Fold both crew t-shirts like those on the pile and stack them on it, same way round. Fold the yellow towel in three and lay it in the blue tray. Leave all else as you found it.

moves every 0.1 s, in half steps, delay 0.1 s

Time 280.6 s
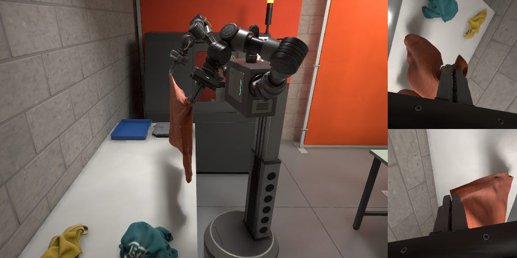C523 R465578657451586490585550517002e511506723 L496578506451587490415450483004e580529481

B503500450
B502500456
B502500461
R502498498 B501500467
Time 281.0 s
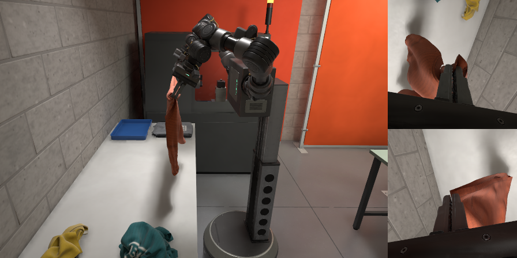C523 R469578676450586497586550504002e525506735 L478578521450587497413450495004e557529484

B501500473
L502498498 B501500479
B501500486
R500500498 L501500496500498500500 B501500492
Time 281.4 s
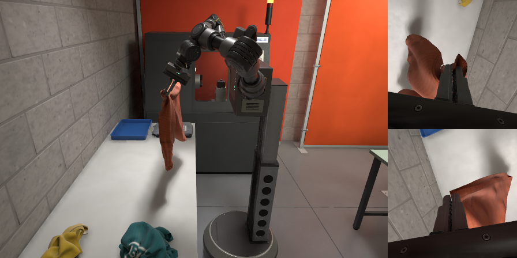C523 R473578686450586501586550497002e533506740 L469578531450587501413450503004e545529487

hold
L504500497
hold
L502498500
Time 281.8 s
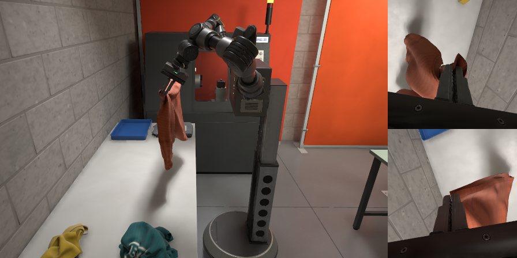C523 R474578687450586502586550496002e535506740 L467578533450587502413450503004e542529488

hold
hold
hold
R500500500
